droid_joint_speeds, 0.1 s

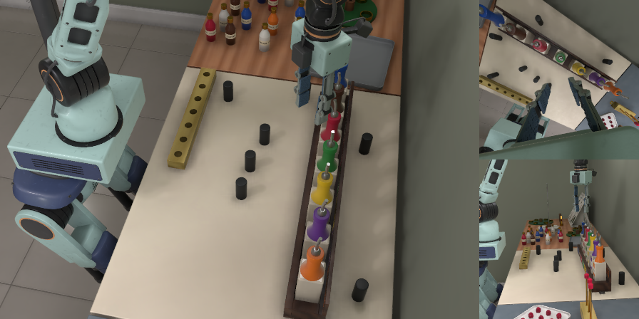R joints 34 23 48 88 -17 76 -30, 516 15 1108, 0 0 -100, 71 -70 0, 48. Torso joints 339. Base. Camera 541 -785 1903, -13 62 -77, 98 21 0

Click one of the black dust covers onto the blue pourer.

[-0.13, -0.30, 0.10, 0.57, 0.18, -0.35, 0.31, 0.65, 0.000, 0.000, 0.000, 0.00]
